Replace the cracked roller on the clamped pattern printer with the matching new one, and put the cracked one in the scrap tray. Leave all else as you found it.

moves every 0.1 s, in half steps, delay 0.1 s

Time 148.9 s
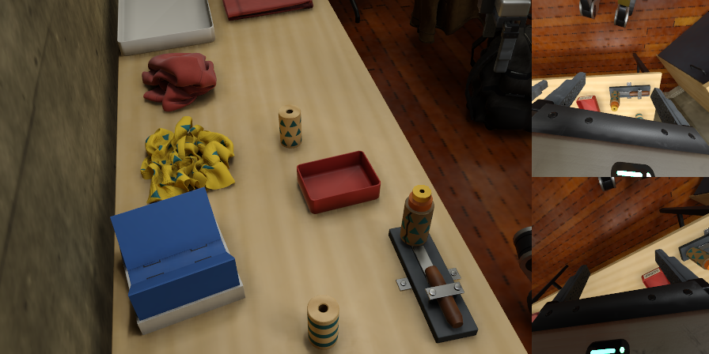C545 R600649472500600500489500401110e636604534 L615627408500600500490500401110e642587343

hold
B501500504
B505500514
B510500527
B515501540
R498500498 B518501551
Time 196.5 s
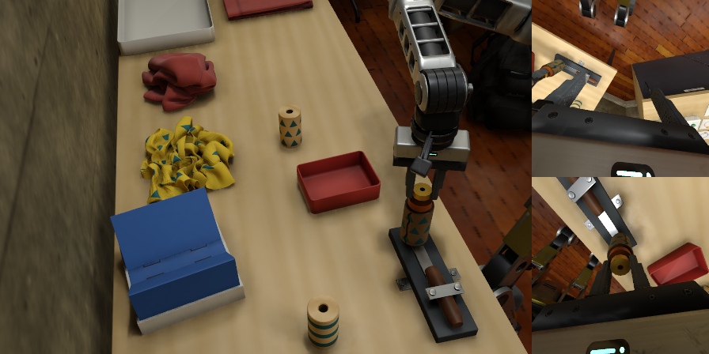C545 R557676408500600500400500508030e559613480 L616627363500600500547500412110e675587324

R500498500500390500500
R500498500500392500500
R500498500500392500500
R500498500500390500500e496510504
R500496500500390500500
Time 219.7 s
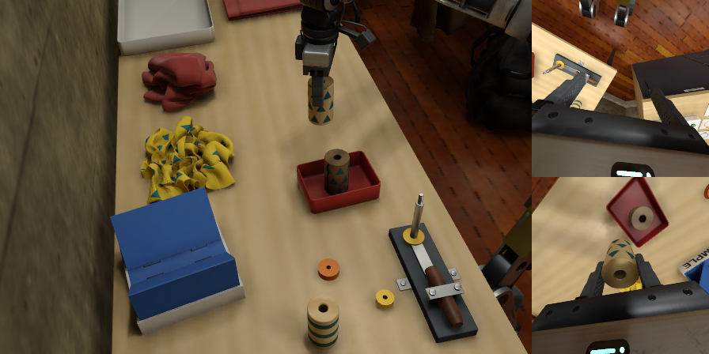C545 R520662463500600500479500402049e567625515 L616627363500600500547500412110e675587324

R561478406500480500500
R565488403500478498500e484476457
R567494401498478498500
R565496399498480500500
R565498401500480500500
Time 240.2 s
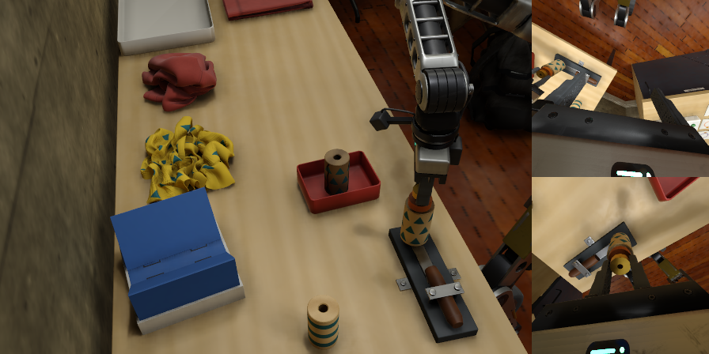C545 R558676408500600500537500593030e562606478 L616627363500600500547500412110e675587324

R500504498500600500500e511476493
R500504500500564500500
hold
hold
hold
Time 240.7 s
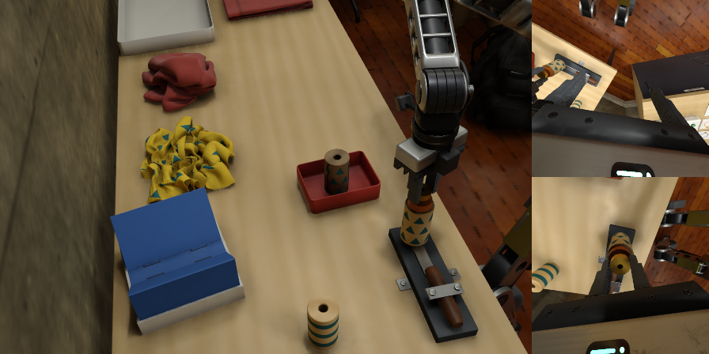C545 R557676408500600500582500557030e564602477 L616627363500600500547500412110e675587324

R500504500500500500512
hold
hold
hold
R500500498500476500500
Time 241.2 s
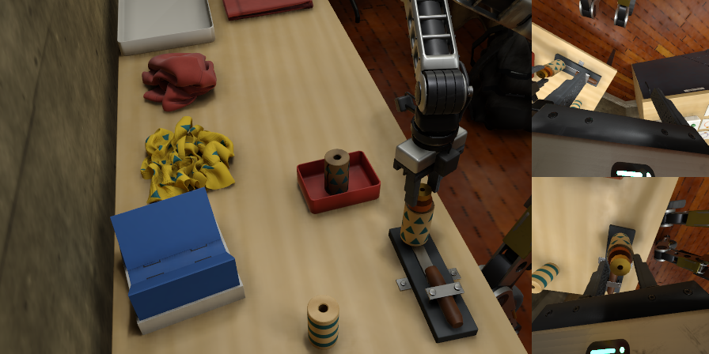C545 R557677408500600500582500557042e564603477 L616627363500600500547500412110e675587324

R500500498500434500500
R500500500500404500500
R500500502500394500500
R500500502500394500500
R500500500500394500500e494514505
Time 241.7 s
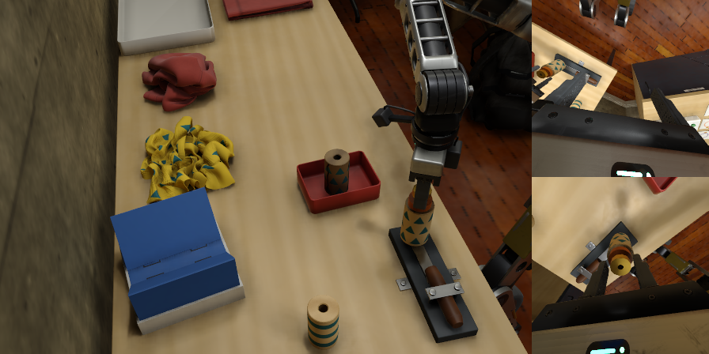C545 R558677408500600500523500597042e562607478 L616627363500600500547500412110e675587324

R500500500500392500500
R500498500500392500500
R498500500500394500500
R498500500500394500500
R500500500500394500500e494514503
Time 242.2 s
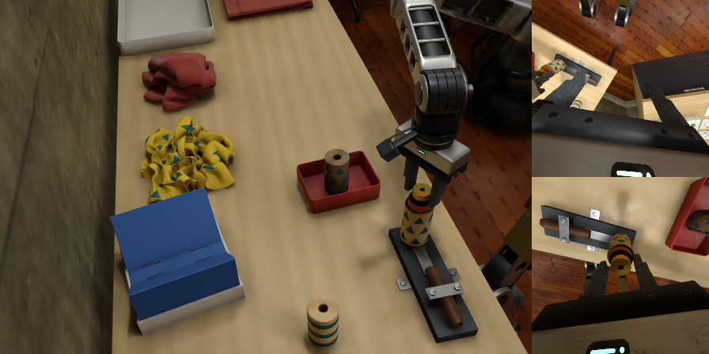C545 R557676408500600500424500564042e559613480 L616627363500600500547500412110e675587324

R502500500500392500500
R500500500500392500500
R498500500500394500500
R500500500500394500500e496512504
R500500500500392500500
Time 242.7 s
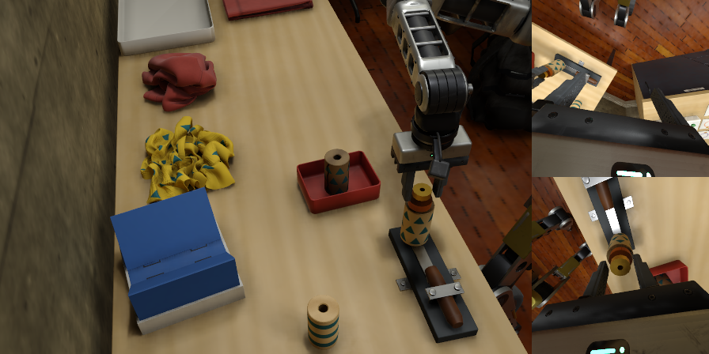C545 R557676408500600500402500480042e558617480 L616627363500600500547500412110e675587324

R500500500500392500500
R500500500500394500500e498508500
R500500500500394500500
R500498500500392500500
R500500500500392500500
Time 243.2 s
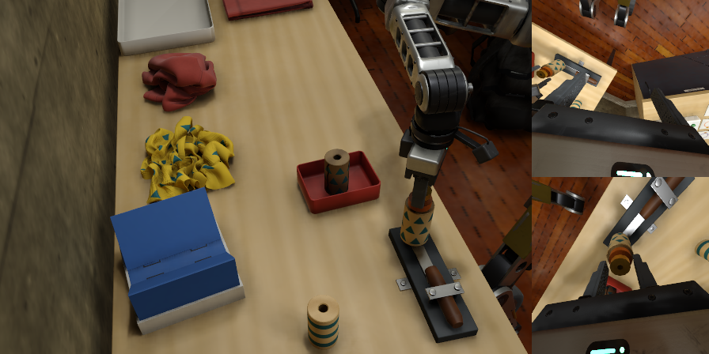C545 R557676408500600500475500403042e557620480 L616627363500600500547500412110e675587324

R500502500500394500500
R500500500500394500500e498508500
R500500502500394500500
R500498500500394500500
R500500500500392500500
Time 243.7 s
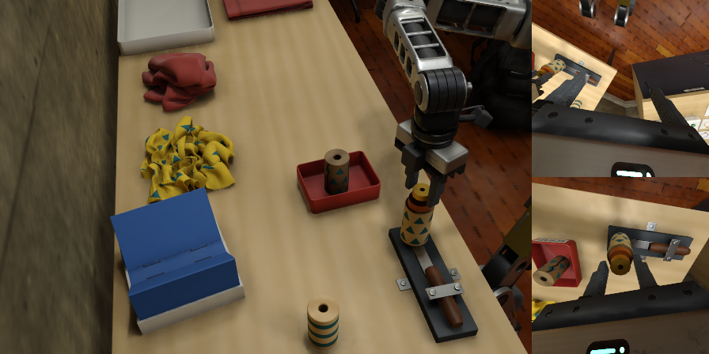C545 R557676408500600500560500420042e556623481 L616627363500600500547500412110e675587324

R500500500500416502500e500502496
R500500500500460502500
R500500500500490500500
hold
hold
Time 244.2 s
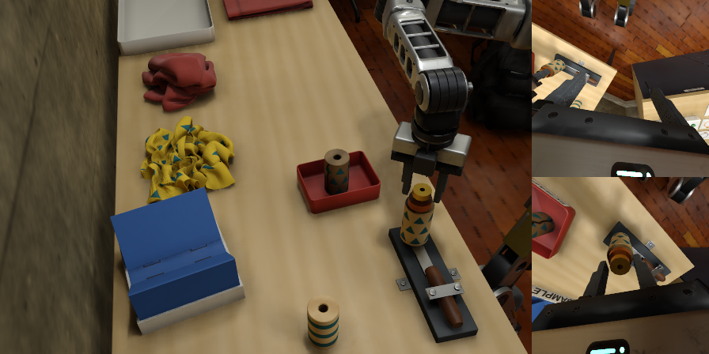C545 R557676408500600500591500458042e556624480 L616627363500600500547500412110e675587324

R500500500500500500460
R500500500500500500460
R500500500500500500467
hold
R500500500500524500500
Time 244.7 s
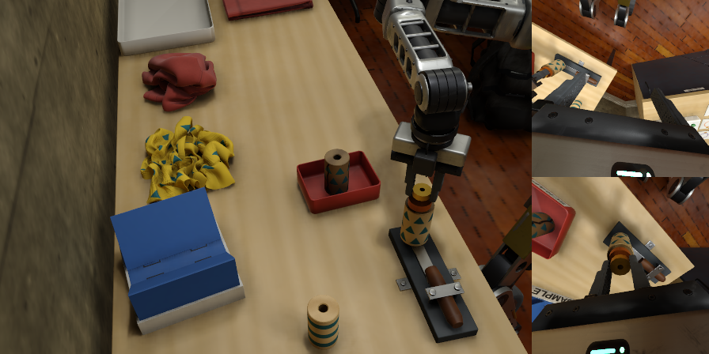C545 R557676408500600500591500458030e556624481 L616627363500600500547500412110e675587324

R500500500500568500500
R500500500500598500500
R500500500500606500500
R500500500500606500500e504484500
R500500500500606500500
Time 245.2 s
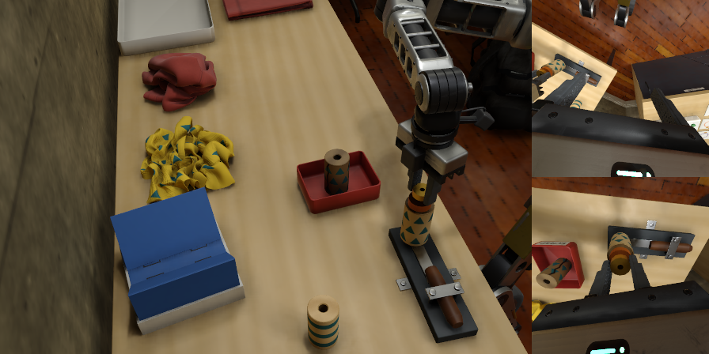C545 R557676408500600500539500408030e556623480 L616627363500600500547500412110e675587324

R500500500500608500500
R500500500500608500500
R500500500500606500500e504484500
R500500500500606500500
R500500500500608500500
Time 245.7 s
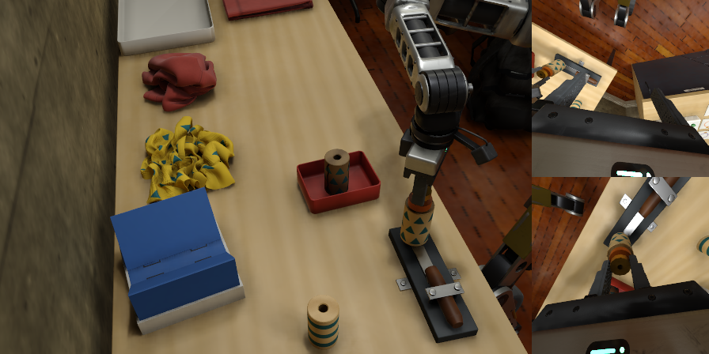C545 R557676408500600500443500418030e557620480 L616627363500600500547500412110e675587324

R500500500498608500500
R500500500498608500500e504486502
R500500500500606500500
R500500500500606500500
R500500500498608500500e506482499
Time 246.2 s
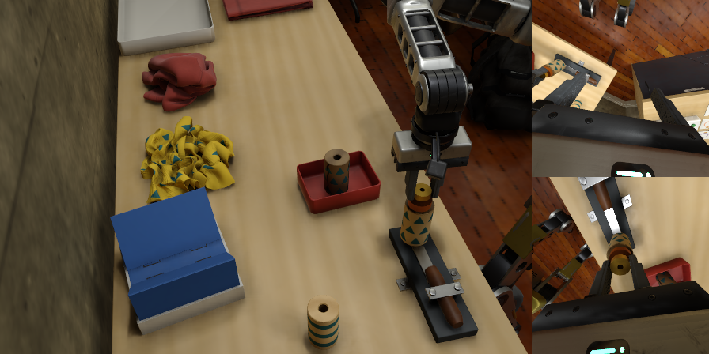C545 R557676408500600500400500504030e558616480 L616627363500600500547500412110e675587324

R500500500498608500500
R500500500500608500500
R500500500500606500500
R500500500500606500500e508482499
R500500500500608500500
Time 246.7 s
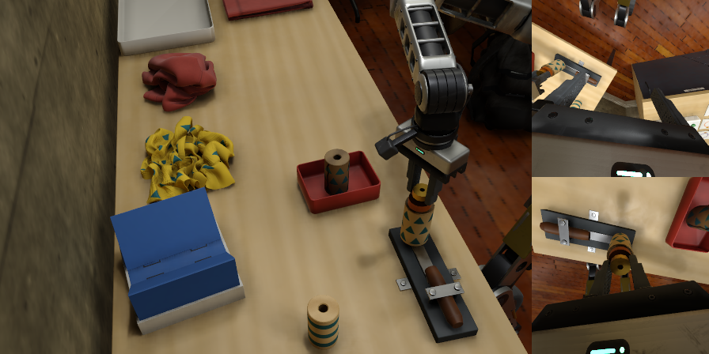C545 R557676408500600500450500586030e559612480 L616627363500600500547500412110e675587324

R500500500500608500500
R500500500500606500500e510476497
R500500500500606500500
R500500500500608500500
R500500500500608500500
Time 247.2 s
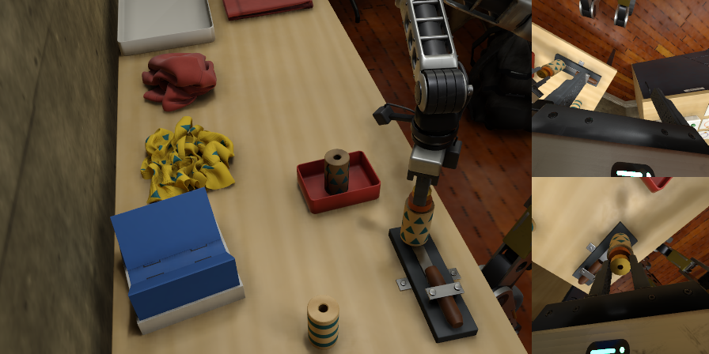C545 R557676408500600500546500589030e562606479 L616627363500600500547500412110e675587324

R500500500500584500500
R500500500500540500500
hold
hold
R500500500500500500512
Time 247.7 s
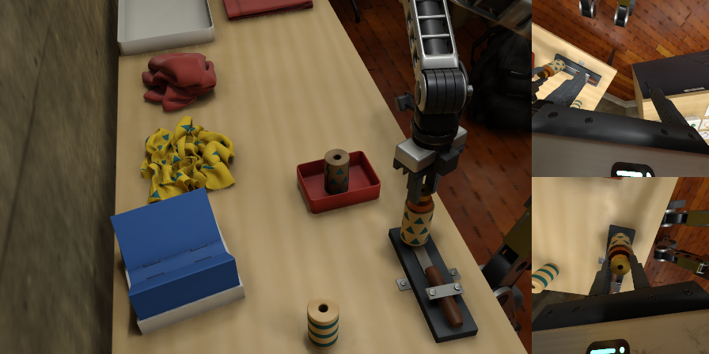C545 R557677408500600500582500557030e563604478 L616627363500600500547500412110e675587324

hold
hold
hold
R500500500500492500500
R500500500500456500500
